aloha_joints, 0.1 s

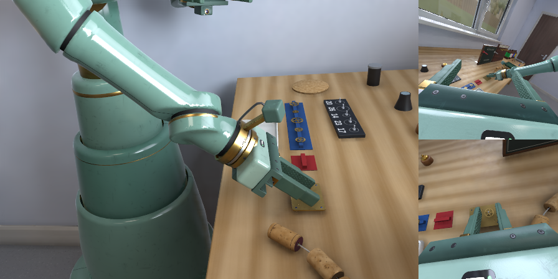R joints -10 20 -11 57 60 10 143, 339 -387 29, 76 -12 -63, -15 -99 1, 31. L joints -22 2 -10 94 120 -67 93, 276 7 264, 41 -91 1, -90 -40 15, 110. Torso joints 511. Camera 178 -866 401, 3 88 -48, 99 -9 -10
[-0.378, 0.036, -0.179, 1.636, 2.097, -1.174, 1.624, 1.00, -0.172, 0.344, -0.199, 0.993, 1.054, 0.169, 2.496, 0.28, 0.511]

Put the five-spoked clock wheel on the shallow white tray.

[-0.378, 0.036, -0.179, 1.635, 2.098, -1.174, 1.624, 1.00, -0.138, 0.366, -0.263, 0.943, 1.046, 0.205, 2.539, 0.28, 0.511]
